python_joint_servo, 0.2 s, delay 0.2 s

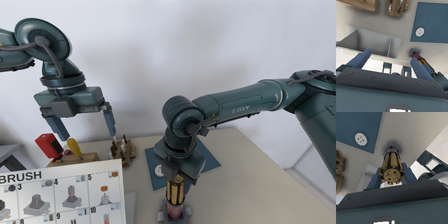R joints 109 29 -92 129 -73 85 144, 288 -63 215, 0 1 -100, -71 -70 -1, 53. L joints 127 43 -99 109 -60 97 -114, 383 162 332, 0 0 -100, 0 -100 0, 110. Torso joints 316. Base. Head -9 29. Camera 118 -13 530, 86 -13 -49, -15 -99 0
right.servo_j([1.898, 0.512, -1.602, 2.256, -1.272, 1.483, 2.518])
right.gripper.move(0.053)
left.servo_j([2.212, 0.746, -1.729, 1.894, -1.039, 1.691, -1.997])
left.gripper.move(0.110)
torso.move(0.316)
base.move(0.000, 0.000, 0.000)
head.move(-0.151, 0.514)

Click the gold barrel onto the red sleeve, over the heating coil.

right.servo_j([1.892, 0.513, -1.609, 2.257, -1.278, 1.481, 2.517])
right.gripper.move(0.043)
left.servo_j([2.213, 0.744, -1.728, 1.890, -1.038, 1.693, -1.999])
torso.move(0.315)
